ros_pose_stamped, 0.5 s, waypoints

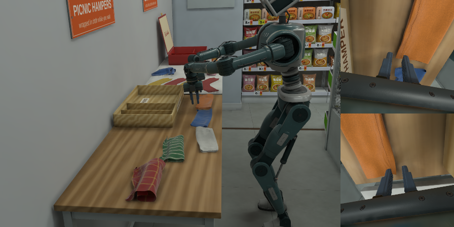R 515 -146 42, -12 1 -99, 99 0 -12, 22. L 517 87 40, -12 0 -99, -99 1 12, 22. Base. Camera 362 2136 706, 14 -93 -34, -99 -13 -4
right_pose: {position: {x: 0.5148, y: -0.1458, z: 0.0421}, orientation: {x: -0.706, y: -0.706, z: 0.040, w: 0.047}}
right_gripper: {position: 0.0218}
left_pose: {position: {x: 0.5173, y: 0.0867, z: 0.0402}, orientation: {x: 0.703, y: -0.708, z: -0.042, w: 0.043}}
left_gripper: {position: 0.0217}
base: {forward: 0.0000, left: 0.0000, turn_left: 0.000}

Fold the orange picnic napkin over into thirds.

right_pose: {position: {x: 0.5201, y: -0.1462, z: 0.0904}, orientation: {x: -0.706, y: -0.708, z: -0.002, w: 0.005}}
left_pose: {position: {x: 0.5204, y: 0.0866, z: 0.0891}, orientation: {x: 0.705, y: -0.710, z: 0.001, w: 0.001}}
